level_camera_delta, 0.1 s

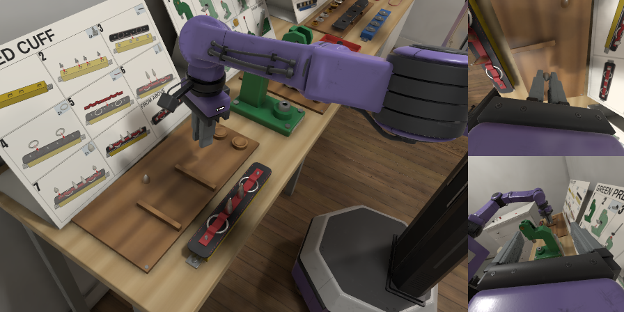R 154 299 964, -43 7 -90, -87 22 43, 94. L -15 495 536, -1 100 1, -60 -1 80, 14. Camera 574, 7 71 70, 100 -10 0

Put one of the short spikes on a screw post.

R500500500 L521489491500464499486
